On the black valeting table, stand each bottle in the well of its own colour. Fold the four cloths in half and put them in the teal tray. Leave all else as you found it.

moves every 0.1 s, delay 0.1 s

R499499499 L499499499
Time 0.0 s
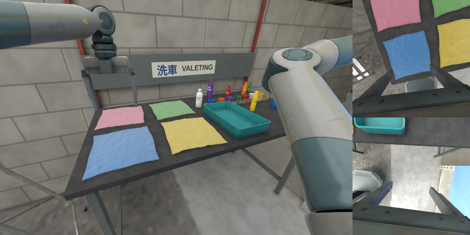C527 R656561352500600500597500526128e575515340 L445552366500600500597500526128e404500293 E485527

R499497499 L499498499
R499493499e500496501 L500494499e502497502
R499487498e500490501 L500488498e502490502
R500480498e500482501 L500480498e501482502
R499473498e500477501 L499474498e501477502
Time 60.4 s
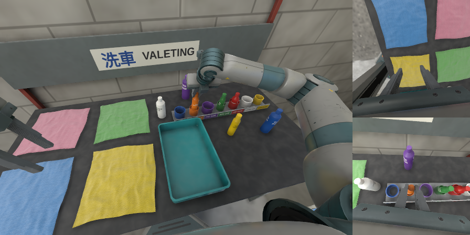C548 R527610384496587550600500508021e611569337 L410589289514599503478500598061e340523228 E488548

R501506499
R501506499
R501506499
R501506499
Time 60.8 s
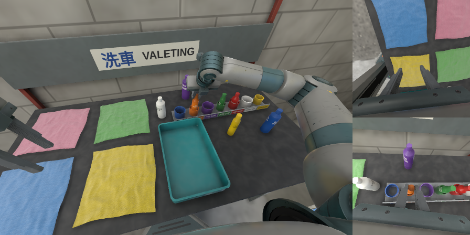C548 R527612384496587550600500508021e612570337 L410589289514599503478500598061e340523228 E488548

R501506499
R500506499
R500506499
R500506499
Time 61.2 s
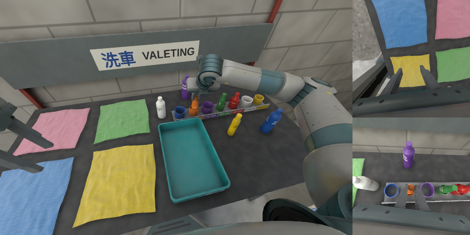C548 R527614384496587550600500508021e612571337 L410589289514599503478500598061e340523228 E488548

R501499499
hold
hold
hold
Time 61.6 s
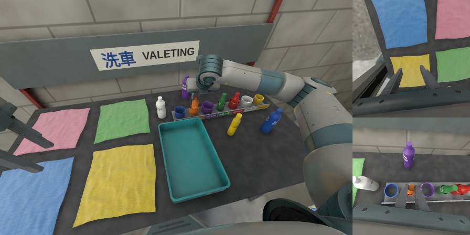C548 R527614384496587550600500508021e612571337 L410589290514599503478500598061e340523228 E488548

hold
hold
R501499499500500500535
hold
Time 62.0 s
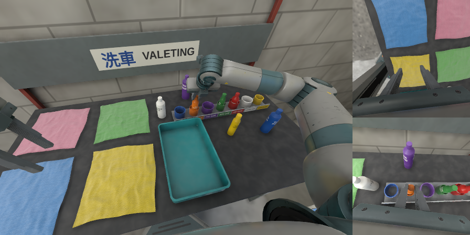C548 R527614384496587550600500508021e612571337 L410589289514599503478500598061e340523228 E488548

hold
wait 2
R500496499
R500491499
R500483498
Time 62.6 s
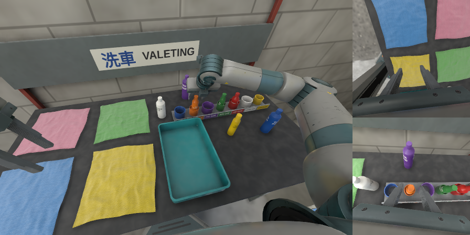C548 R527614384496587550600500508056e612571337 L410589290514599503478500598061e340523228 E488548

R500476498
R501467498
R501461498
R498460508
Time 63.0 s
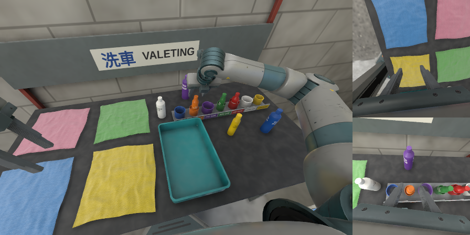C548 R527607384496587550600500508056e611568338 L410589289514599503478500598061e340523228 E488548

R494464521
R489477536
R487489546
R485499550
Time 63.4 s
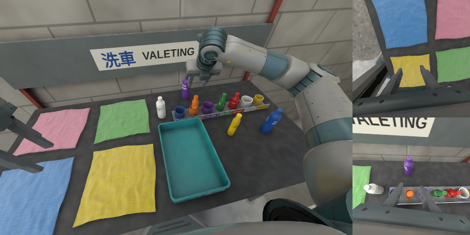C548 R525596390496587550600500508056e608561341 L410589290514599503478500598061e340523228 E488548

R486502551
R487502547
R488502542
R491504535
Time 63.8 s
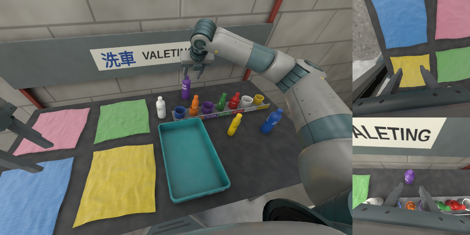C548 R521596404496587549600500508056e600560344 L410589289514599503478500598061e340523228 E488548

R493508528
R496512521
R498516516
R499518513
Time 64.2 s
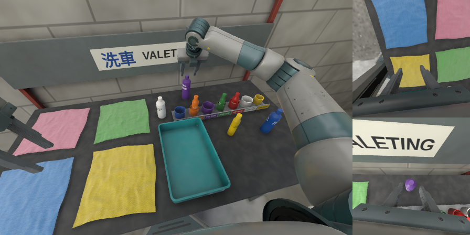C548 R517598416496587549600500508056e594560346 L410589289514599503478500598061e340523228 E488548

R500520511
R500517508
R501514506
R500508503
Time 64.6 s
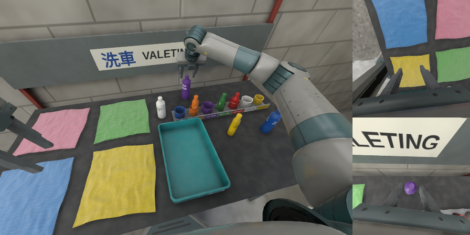C548 R517605420496587550600500508056e592563346 L410589289514599503478500598061e340523228 E488548

R501504501
hold
hold
hold
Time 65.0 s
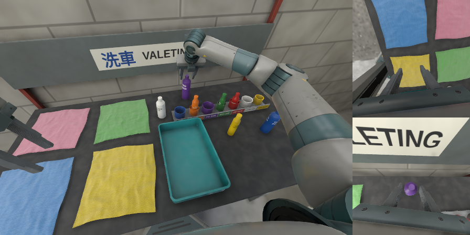C548 R517607421496587550600500508056e592565346 L410589289514599503478500598061e340523228 E488548

R501499499500500500495
hold
hold
R500499499500500500495
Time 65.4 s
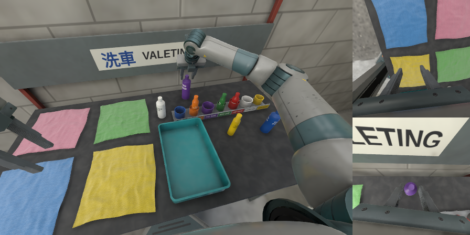C548 R517607421496587550600500508051e592565346 L410589289514599503478500598061e340523228 E488548

hold
R501499499500500500495
hold
R501499499500500500495
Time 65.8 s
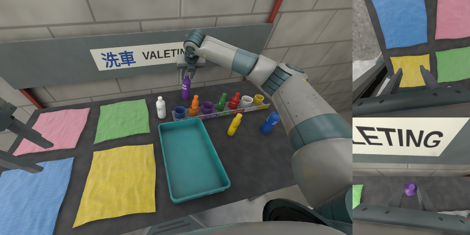C548 R517607421496587550600500508041e592565346 L410589289514599503478500598061e340523228 E488548

hold
R501499499500500500495
hold
R501499499500500500495
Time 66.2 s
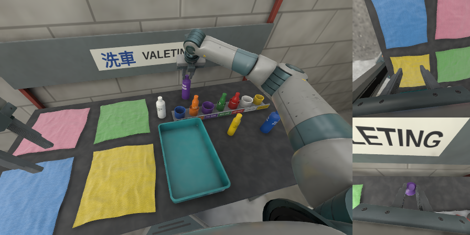C548 R517607421496587550600500508031e592564346 L410589289514599503478500598061e340523228 E488548

hold
R501499499501500500495
hold
R501499499500500500495
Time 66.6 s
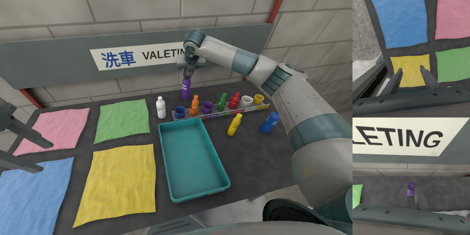C548 R517607421496587550600500508021e592564346 L410589289514599503478500598061e340523228 E488548

hold
R501499499500500500495
hold
R501499499500500501504
hold
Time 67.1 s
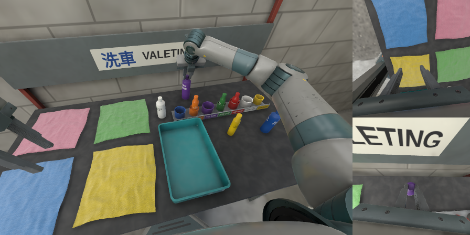C548 R517607421496587550600499508021e592564346 L410589289514599503478500598061e340523228 E488548

hold
R500499499500500500500
hold
hold
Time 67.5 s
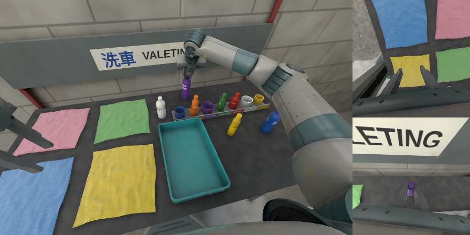C548 R517607421496587550600500508021e592565346 L410589289514599503478500598061e340523228 E488548

R501495499
R501491499
R502484499
R503477499
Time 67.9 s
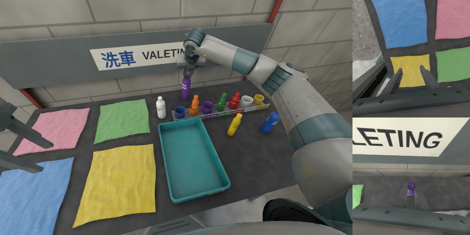C548 R517606421496587550600500508021e592564346 L410589289514599503478500598061e340523228 E488548

R504470498
R506464497
R514461493
R523462488e517486495
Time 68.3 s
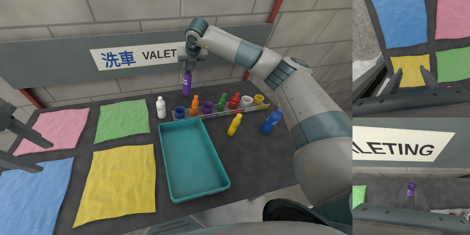C548 R518597421496587549600500508021e592560347 L410589289514599503478500598061e340523228 E488548

R533468483501501500500
R541477479
R543483476500502500500
R543488473
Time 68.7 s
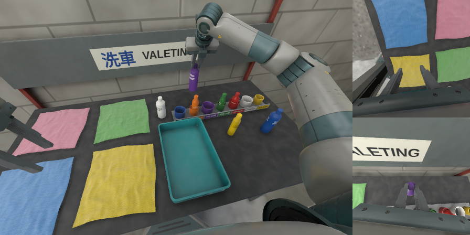C548 R528587416497586550600500507021e600555344 L410589289514599503478500598061e340523228 E488548

R539491468500502500500
R535494462500502500500
R528496456500502500500
R522499453500502500500
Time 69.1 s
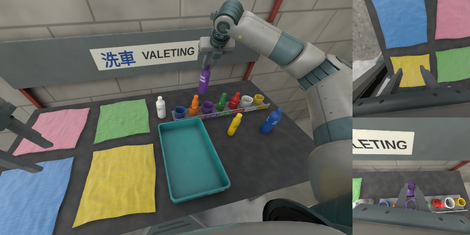C548 R539585407497586550600500506021e613555338 L410589289514599503478500598061e340523228 E488548

R516503455
R511508460
R507514472499501500500
R504519483
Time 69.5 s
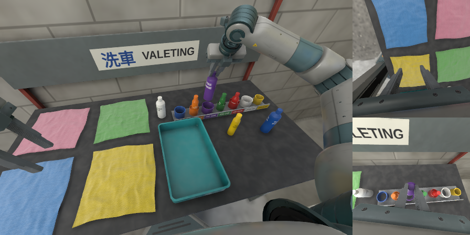C548 R545585393498586551600500504021e622555332 L410589289514599503478500598061e340523228 E488548

R502518492
R501514496
hold
hold
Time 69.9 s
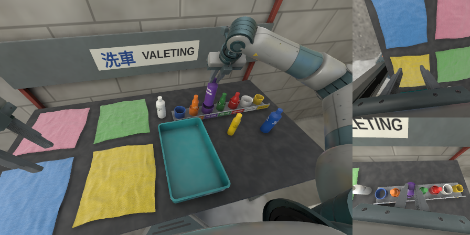C548 R546592389499587550600500503021e624558330 L410589290514599503478500598061e340523228 E488548

hold
R500499499
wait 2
R501500499
R501501499
R501503499
